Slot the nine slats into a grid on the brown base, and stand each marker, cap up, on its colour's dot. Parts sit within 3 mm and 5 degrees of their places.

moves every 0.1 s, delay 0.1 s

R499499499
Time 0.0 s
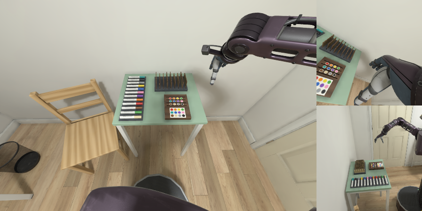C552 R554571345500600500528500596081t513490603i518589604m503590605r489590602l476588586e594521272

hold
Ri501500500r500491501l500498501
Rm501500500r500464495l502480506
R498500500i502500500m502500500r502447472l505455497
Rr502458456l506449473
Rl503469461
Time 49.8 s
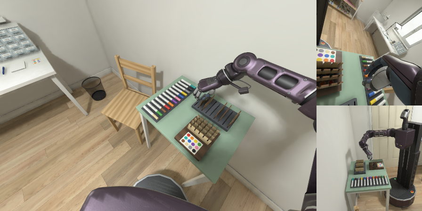C552 R552600342500600508401499511012t513527604i520551605m506552605r492534556l482533550e598552277

R542505542495546508500
R532506527497534506500
R519504514499520503500e499526500
R507502505500509501500
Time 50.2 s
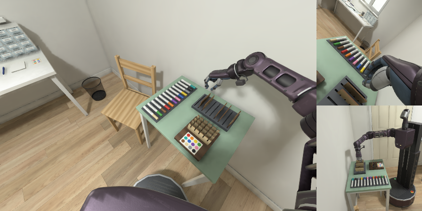C552 R568602359493600502425494566012t513527604i520551605m506552605r492534556l482533550e596554279

hold
hold
hold
hold
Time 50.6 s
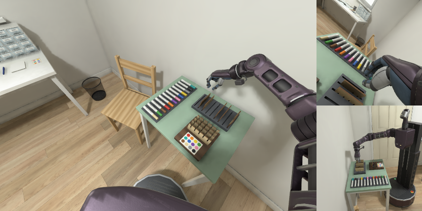C552 R570602361492600502431493572012t513527604i520551605m506552605r492534556l482533550e596560279

hold
R499498499
hold
hold
hold
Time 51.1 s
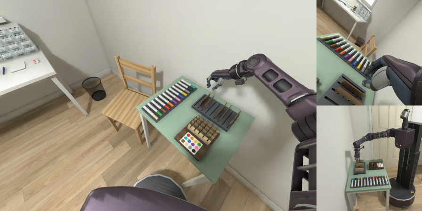C552 R570602361492600503431493572012t513527604i520551605m506552605r492534556l482533550e596560279

R501509501
R502520504
R503533506
R503539507
R503538505
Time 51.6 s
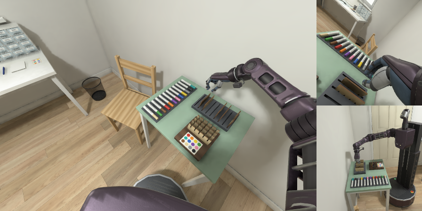C552 R571610362492600502431493572012t513527604i520551605m506552605r492534556l482533550e593566281

R501530503
R500517500
hold
hold
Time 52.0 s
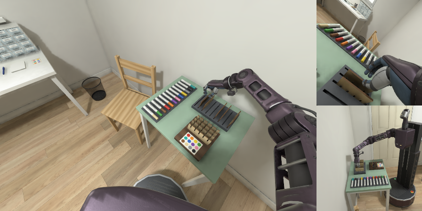C552 R572620364492600502431493572012t513527604i520551605m506552605r492534556l482533550e590570282

hold
R499509500
R499517500t500505500i500496500m500496500
R498516500
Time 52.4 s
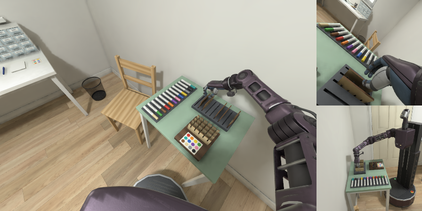C552 R572623364493600503431493572012t513527604i520551605m506552605r492534556l482533550e589572282

Rt500505500i500496500m500495500
Rt500505500i500496500m500495500
Rt500504500i500496500m500495500
Rt500501500i500497500m500499500
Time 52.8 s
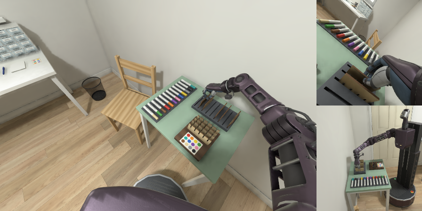C552 R572626364492600503431493572002t513532605i520547605m506547605r492534556l482533550e589573283

Rt501506498i499498499m499498499r500500499l500500499
Rt501512495i498497498m499496497r500500497l500500498
Rt502515494i498495498m499494497
Ri499494498m500494497l501500498
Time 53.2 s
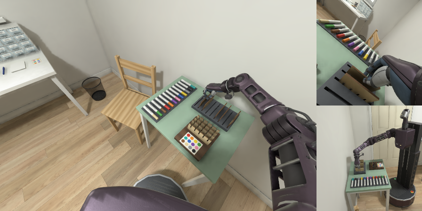C552 R572626364493600503431493572000t513533604i520546605m505546605r492534554l482533549e589573283

R499499499i499493497r500500498l501500498
Rt501512495m500493496r500500498
Rr500500498l500500498
hold
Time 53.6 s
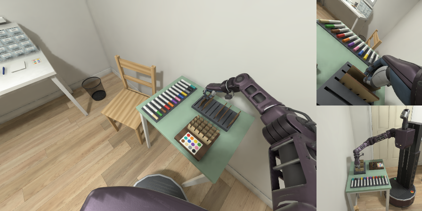C552 R572626364492600503431493572000t513534604i520546605m506546605r492534552l483533547e589573282

R499493499t501513495i499494498m499494497r499500498l500500498
R498481498
R493466494r500500498l500501498e516480492
R486455487
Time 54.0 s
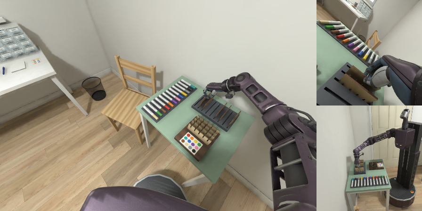C552 R572623363492600503431493572000t513533604i520545605m505545605r492534550l482533545e590571282

R484455473
R485465456r500501499l500501499
R490479441
R494488433499501500500
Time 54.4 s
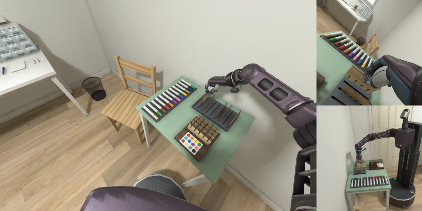C552 R567608355493600503431493572000t513533604i520545605m505545605r492534548l482534543e600563273

R496493429e532491442
R496496429r499501499l500501500e527489441
R496496430
R496496431499500501500
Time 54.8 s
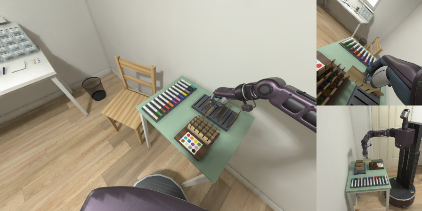C552 R566604330494600503432493573000t513533604i520545605m505545605r492535547l482535543e613559253

R497502441
R497512458
R498516478499500500500
hold
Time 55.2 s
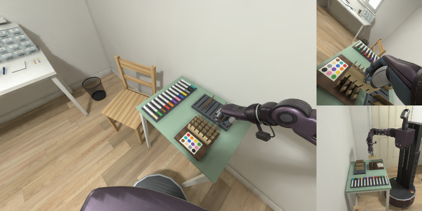C552 R565606307493600503432493573000t513533604i520545605m505545605r491535547l482535543e618558233

R499504498
hold
hold
R499500500
hold
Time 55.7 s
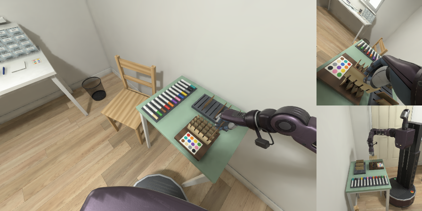C552 R565608306493600503432493573000t513533604i520545605m505545605r491535547l482535543e618558232

R499501501
R499501502
hold
hold
hold
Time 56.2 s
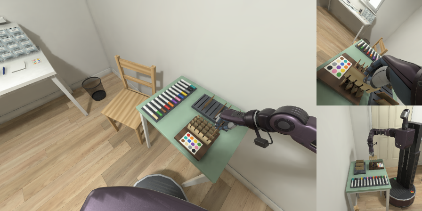C552 R565608307493600502432493573000t513533604i520545605m505545605r491535547l482535543e618558233

hold
R499502500
R499504501499500501500
R499506501
R499506500
R499506499
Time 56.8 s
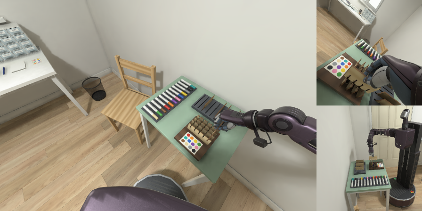C552 R565610307492600502432493573000t513533604i520545605m505545605r491535547l482535543e617559233

R499506500
R499506500
R499506500
R499506500
